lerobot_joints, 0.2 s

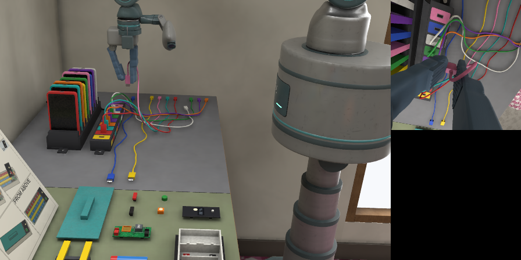R joints 9 49 99 -2 33 -96, 590 -95 146, -1 -2 -100, -100 1 1, 15. Torso joints 325. Base. Camera 444 1159 539, -4 -91 -40, -100 2 4
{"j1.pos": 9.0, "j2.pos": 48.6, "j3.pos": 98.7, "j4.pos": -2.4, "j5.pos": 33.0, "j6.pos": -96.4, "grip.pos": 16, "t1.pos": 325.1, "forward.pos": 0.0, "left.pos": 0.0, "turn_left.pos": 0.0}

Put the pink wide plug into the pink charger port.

{"j1.pos": 11.9, "j2.pos": 51.0, "j3.pos": 93.0, "j4.pos": -3.3, "j5.pos": 36.6, "j6.pos": -98.6, "grip.pos": 0, "t1.pos": 325.0, "forward.pos": 0.1, "left.pos": -0.1, "turn_left.pos": 0.0}
